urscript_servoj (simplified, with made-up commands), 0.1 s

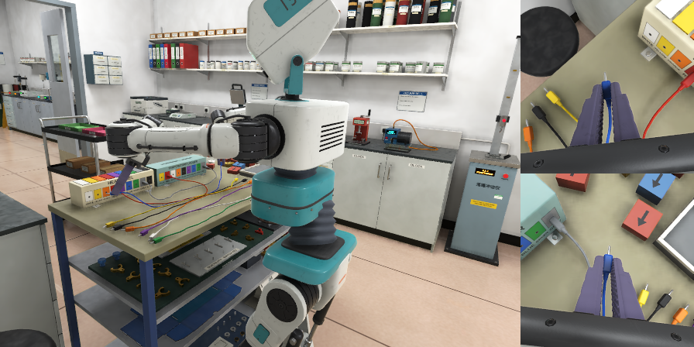R joints 97 34 -105 86 68 -88 108, 596 -291 85, 29 -41 -86, -81 -58 0, 12. L joints 87 31 -89 84 -121 98 -74, 596 259 85, 29 41 -87, 81 -58 0, 12. Torso joints 368. Base. Camera -395 849 471, 53 -80 -28, -82 -56 4
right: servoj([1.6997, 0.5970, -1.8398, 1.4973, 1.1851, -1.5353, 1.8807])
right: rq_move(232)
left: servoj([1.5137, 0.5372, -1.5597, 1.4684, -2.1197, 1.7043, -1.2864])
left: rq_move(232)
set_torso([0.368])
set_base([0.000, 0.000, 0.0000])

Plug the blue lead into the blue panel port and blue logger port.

right: servoj([1.6936, 0.6083, -1.8329, 1.5104, 1.1569, -1.4585, 1.7407])
right: rq_move(255)
left: servoj([1.5188, 0.5160, -1.5680, 1.4680, -2.1309, 1.6300, -1.4113])
left: rq_move(255)
